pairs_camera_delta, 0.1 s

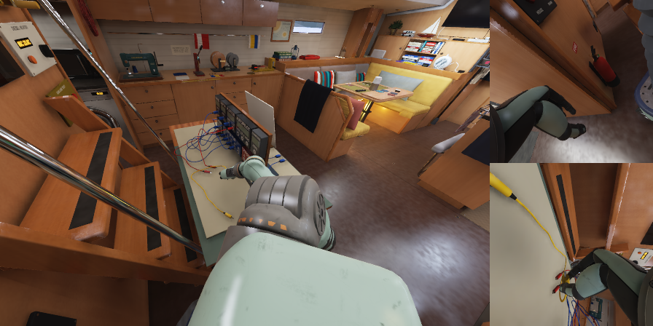R -81 58 748, -12 12 99, -99 7 -12, 2, tips 13 29 104, 13 49 106, 6 38 54. L -251 902 291, -4 75 66, 89 33 -32, 13, tips 13 -21 105, 13 -57 105, 5 -37 62. Base. Head -72 40. Camera 1470, 4 -75 -66

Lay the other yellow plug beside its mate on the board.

R: position x=-2 y=+16 z=-32 rotation rx=-0.1 ry=-3.5 rz=-2.9 grip=-2 thumb thumb_x=+2 thumb_y=+13 thumb_z=-4 index index_x=+2 index_y=-12 index_z=-4 middle middle_x=+0 middle_y=+0 middle_z=-1 | L: position x=+0 y=+0 z=+0 thumb thumb_x=+0 thumb_y=+0 thumb_z=+0 index index_x=+0 index_y=+0 index_z=+0 middle middle_x=+0 middle_y=+0 middle_z=+0 | base forward=+0 left=+0 turn_left=+0.0
